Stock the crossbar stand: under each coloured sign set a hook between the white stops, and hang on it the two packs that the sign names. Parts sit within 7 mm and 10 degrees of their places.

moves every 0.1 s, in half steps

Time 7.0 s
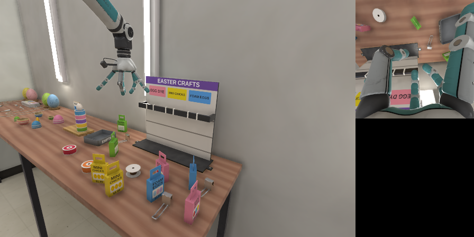C517 R440531456500600499507501600042t500467647i611464631m516522647r484522647l389464631e414433364

R483540555502528502500t500504498i500500499m496495498r504495498l500500499
R483540555502528502500t500501500i501500499m500499500r500499500l499500498
R483538555502526500500t500501500
R484540552500526500500t500505499i502499498m498498499r502498499l498499498
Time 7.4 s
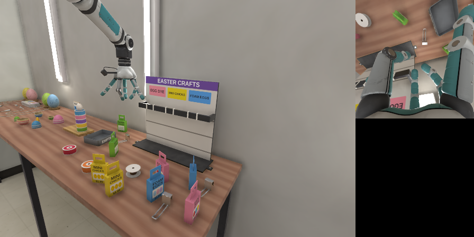C517 R436540469500600500527500596036t500472646i610464632m515520646r485520646l391465633e414445374

R485542548500526500500t500510496i499500501m495494496r505494496l501500500
R486546542502526500500t500501501i503499497m500501500r499501500l496499496
R489548535502526500500t500498502l496499496
R491554526502528500500l492498493
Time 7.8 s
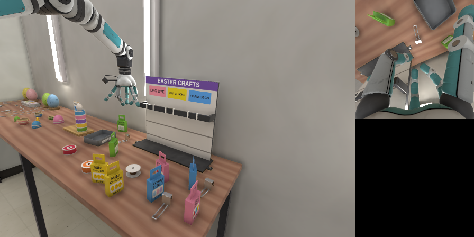C517 R433551479500600499545501589031t500476646i610464632m513519646r486519646l393465634e414458383

R494560520502528500500i504499496
R496564511502526500500l496499496
R497566505502526500500
R498568500502526500500
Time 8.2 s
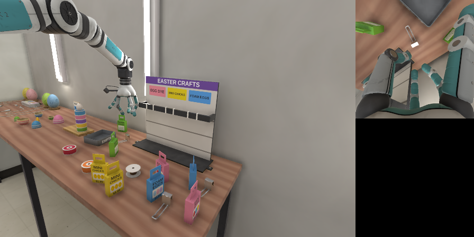C517 R432565482500600500563500578035t500474647i610464632m515520646r485521646l388464630e414469387

R500570498500526500500l499499499
R501568496500526502500
R501564496502524502500
R501552496502520500500
